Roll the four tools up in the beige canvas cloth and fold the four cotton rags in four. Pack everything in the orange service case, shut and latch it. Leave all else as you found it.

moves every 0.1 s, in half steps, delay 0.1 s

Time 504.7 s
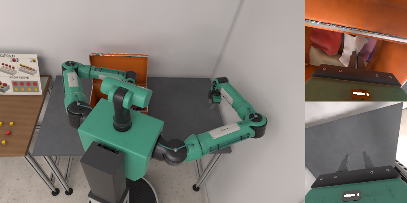C550 R622790485500600500500500400042e636712395 L486810511498600505600502503004e394746508

L520518498
L520518498500500498500
L520516500e522504507
L516514500502500496500
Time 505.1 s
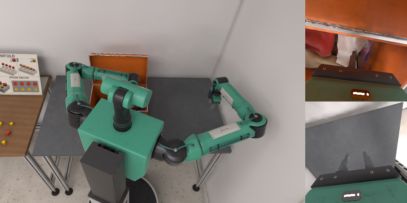C550 R622790485500600500500500400042e636712395 L491815511498600505600501503004e399748508

L512512500
L508510498
L504504498
L502500498
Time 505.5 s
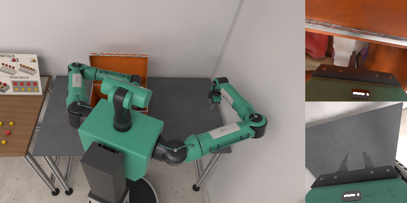C550 R622790485500600500500500400042e636713395 L494818512500600506600500503004e401749509

hold
hold
hold
L498498498500500500510
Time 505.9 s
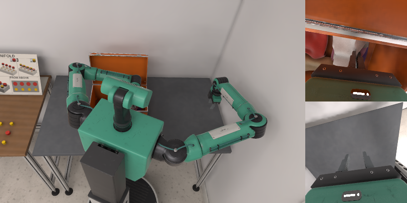C550 R622790485500600500500500400042e636713395 L494818512500600506600500503004e402750509

L498498498500500500504
L498498500500500500508
L500496500
L500492498500500500520
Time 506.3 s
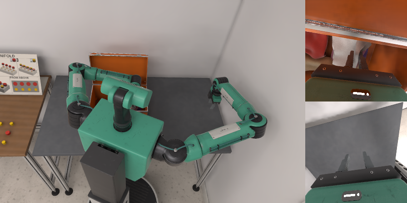C550 R622790485500600500500500400042e636713395 L494818512500600505600500503022e402750509

L500486498
L500480498500500500504
L500476498
L502472498
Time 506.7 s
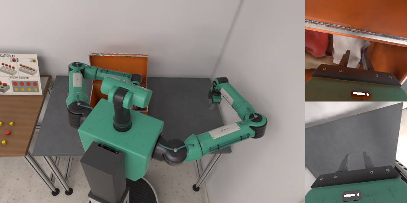C550 R622790485500600500500500400042e636713395 L495815512500600505600500503040e402749510

L502470498
L498466496
L494462494
L490458492498500500500
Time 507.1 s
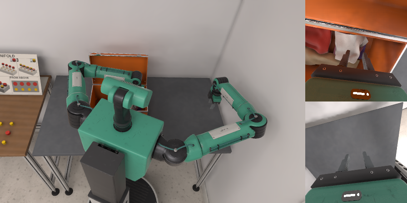C550 R622790485500600500500500400042e636713395 L495808511500600505600500503040e402746510

L484454488
L480450486496500500500e484472500
L478446485
L478444483496500500500
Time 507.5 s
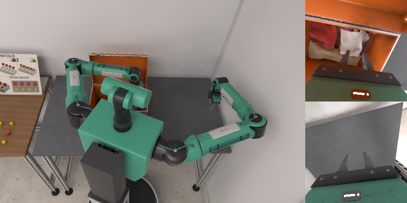C550 R622790485500600500500500400042e636713395 L492798509500600503600500503040e399741510

L478444485496500500500
L480450486
L482456488498500500500
L486466490
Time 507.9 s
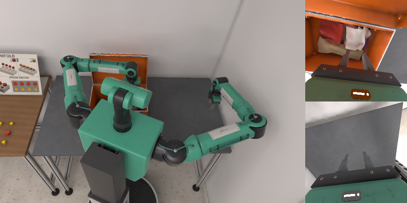C550 R622790485500600500500500400042e636713395 L488786506500600501600500503040e395736509

L490478492498500500500
L494488496
hold
hold
